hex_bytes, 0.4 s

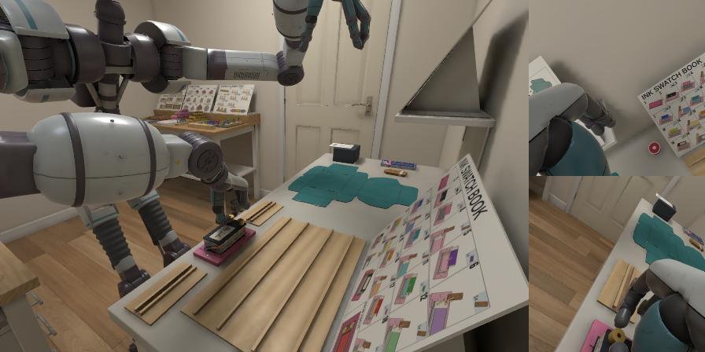R -96 362 613, 0 100 0, 55 0 84, 8, tips 23 38 133, 29 77 135, 9 56 87. L 168 -84 717, 0 100 0, -84 0 54, 119, tips 22 14 152, 30 -130 154, 6 -130 154. Base. Camera 412, -1 36 93, 100 2 0

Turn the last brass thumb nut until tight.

800800800800800800FFF7C68777F48317987F0800800800800800800800800800000800800800800800800800800800800800800
